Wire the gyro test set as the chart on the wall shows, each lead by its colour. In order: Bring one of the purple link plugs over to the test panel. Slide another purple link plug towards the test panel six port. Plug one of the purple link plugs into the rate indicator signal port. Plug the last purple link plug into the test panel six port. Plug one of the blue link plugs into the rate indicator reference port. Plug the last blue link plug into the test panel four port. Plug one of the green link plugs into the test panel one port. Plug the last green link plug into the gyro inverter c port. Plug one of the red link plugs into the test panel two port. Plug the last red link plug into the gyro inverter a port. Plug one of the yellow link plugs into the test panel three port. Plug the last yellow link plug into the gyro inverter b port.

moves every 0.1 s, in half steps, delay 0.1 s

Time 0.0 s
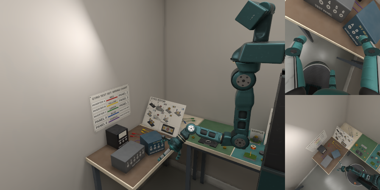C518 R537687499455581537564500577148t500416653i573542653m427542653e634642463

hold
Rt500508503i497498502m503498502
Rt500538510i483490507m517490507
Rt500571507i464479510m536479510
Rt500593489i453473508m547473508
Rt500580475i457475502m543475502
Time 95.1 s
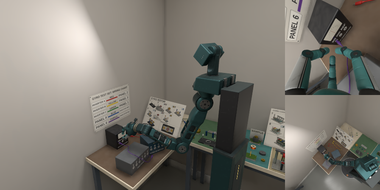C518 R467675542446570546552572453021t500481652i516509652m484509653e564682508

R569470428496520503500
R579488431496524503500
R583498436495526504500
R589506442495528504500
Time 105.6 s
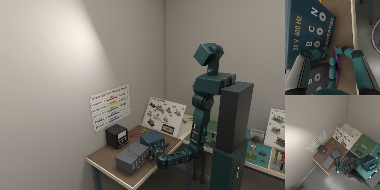C518 R520712528491569572508573432021t500479651i516509650m484509650e586687504

R499504497t500499503i506503504
R499506497t500495503i502501502m497502503
Rt500512494i484491491m514492492
R500506500t500525486i469482478m529483479
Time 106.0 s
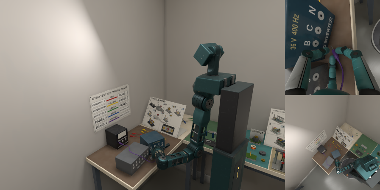C518 R520713527491569572508573432014t500484651i513507650m487507651e586687504

Rt500529481i464479469m535480469
R500504500t500518487i467481470
Rt500510493
R500506500i467481469m532482471
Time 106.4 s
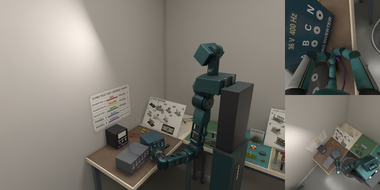C518 R520713527491568572508573432000t500500642i510506650m490506649e586687504

hold
R500504500
R500498500
R500490500t500509494
R501480498500494500500
R504470497502488501500i466481469m532482471
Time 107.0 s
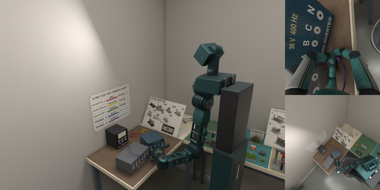C518 R520711527490569572509573432000t500500642i510506650m490506649e586687504

R507462495502480501500i466481469m532482471
R511460492500476500500i466481469m532482471
R507472495500484500500i466481469
Ri466481469
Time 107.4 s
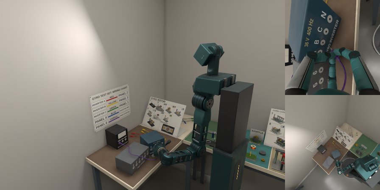C518 R522704526481569570518573434000t500500642i510506650m490506649e593687507

Ri466481469m533482471
Ri466481469m533482471
R499500497500498500500i466481468m533482470
R499498490500484500500i466481468m533483470
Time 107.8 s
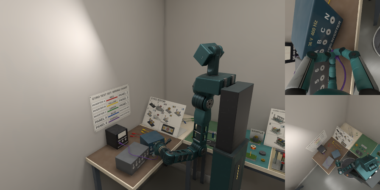C518 R522704526480568570519573434000t500500643i510506650m490506649e593687507

R496494482500470500500i466482468m533483470
R497494480500464500500i466482468m533483470
R498494483498464499500t500508494i466482468m533483470
R498496487498464499500i466482468m533483470
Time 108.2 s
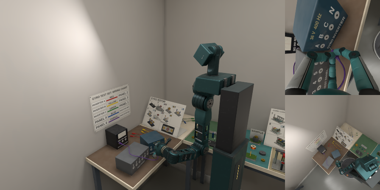C518 R521703522466568565532573440000t500500643i510506650m490506649e600687512

R497496489500464500500i466482468m533483471
R497496489500464500500i466482468m533483471
R495496488500464500500i466482468m533483471
R495496488500462500500i466482468m533483471
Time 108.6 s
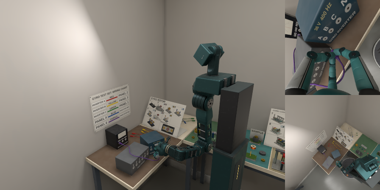C518 R519702519449569552549572452000t500500642i510506650m490506649e609685519

R493496487500462500500t500508495i466482468m533483471
R489496487498464499500i465482468m533483471
R482498490498466499500i465482467m533483470
R475500500499478502500i465482467m533483470
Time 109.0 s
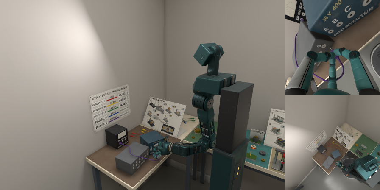C518 R516701516438570536561572466000t500500643i510506650m490506649e619682523

R473500508i465482467m533483470
R482502508i465482467m533483470
Ri465482467m533483470
Ri465482467m533484470
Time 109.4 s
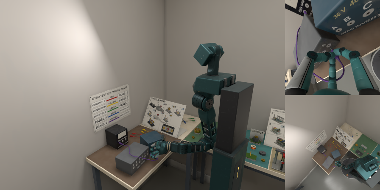C518 R512702517436569534561572468000t500500643i510506650m490506649e619683520

R500498500i465482467m533484470
Ri465482467m534484470
Ri465482467m534484470
Ri465482467m534484470
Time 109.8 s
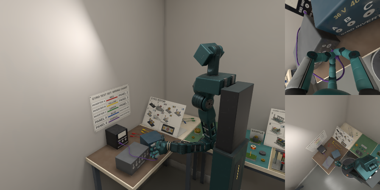C518 R512701517436569534561572468000t500500643i510506650m490506649e619683520

Ri465482467m534484470
Ri465482467m534484470
R497502501i465482467m534484470
R494502503t500507495i465482467m534484470
R494500503i465483466m534484470
R494500503i465483466m534484470
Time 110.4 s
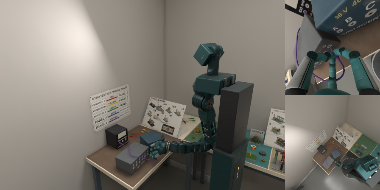C518 R511701517436569534561572468000t500500643i510506650m490506649e619683519

R495500504i465483466m534484470
R495500504i465483466m534484470
R494500503i465483466m534484470
R493500505i464483466m534484470
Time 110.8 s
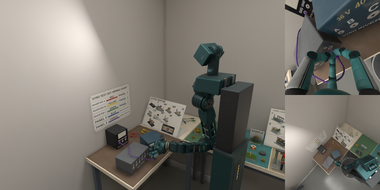C518 R510701518436569534561572468000t500500643i510506650m490506649e618683518

R494500503i464483466m534484470
Rt500507496i464483466m534484470
Ri464483466m534485470
R496500503500500500500i464483466m534485470
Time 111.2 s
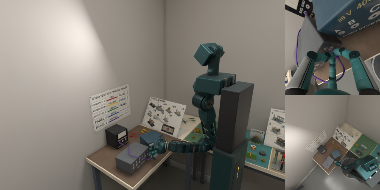C518 R510701519436569534561572468000t500500643i510506650m490506649e618683517

Ri464483466m534485470
R495502502i464483466m534485470
R492502502t500506496i464483466m534485470
R488502505i464483465m534485470
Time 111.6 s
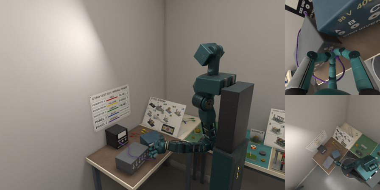C518 R510701519436569534561572468000t500500643i510506650m490506649e618683517

R487502507505500496500i464483465m534485470
R486500504511500492500i464483465m534485470
R484500505517500489500i464483466m534485470
R484502505521500487500i464483465m535485470
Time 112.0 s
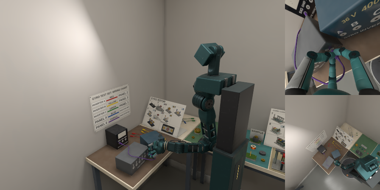C518 R509701519440570539565571472000t500500643i510506650m490506649e615684516

R484502505522500485500i464483465m535485470
R484502505524500486500i464483465m535485470
R487502502520500488500i464483465m535485470
R490502501514500492500t500505497i463483465m535485470
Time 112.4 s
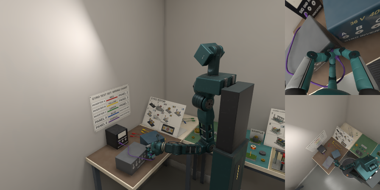C518 R507701519448569550572567483000t500500643i510506650m490506649e609686515

R491502504507498495500i463483464m535485469
Ri463483464m535485469
Ri463483464m535485469
Rt500512492i466480469m533481470
hold
R497500501
